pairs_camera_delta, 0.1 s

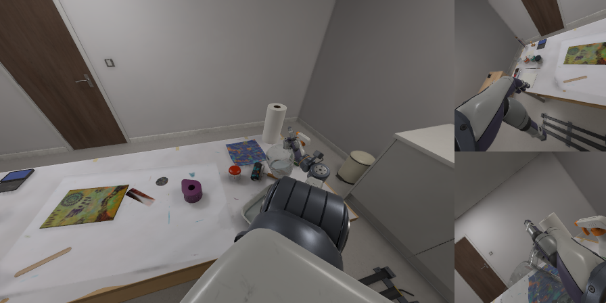R 240 -50 727, -87 -27 41, 45 -77 45, 0, tips 64 96 80, 22 42 57, 5 44 53, -12 45 56, -30 53 81. L -617 256 95, 0 77 64, 83 36 -43, 96, tips 15 12 123, 21 -106 124, 4 -106 125, -13 -107 122, -28 -104 102. Base. Head -56 40. Camera 1579, 0 -77 -64

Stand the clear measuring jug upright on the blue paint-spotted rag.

R: position x=-21 y=-36 z=+27 rotation rx=-5.5 ry=-0.6 rz=+5.4 thumb thumb_x=+0 thumb_y=+0 thumb_z=+0 index index_x=+1 index_y=+2 index_z=+0 middle middle_x=+0 middle_y=+1 middle_z=-1 ring ring_x=+0 ring_y=+0 ring_z=+0 little little_x=+0 little_y=+0 little_z=+0 | L: position x=+0 y=+0 z=+0 | base forward=+0 left=+0 turn_left=+0.0
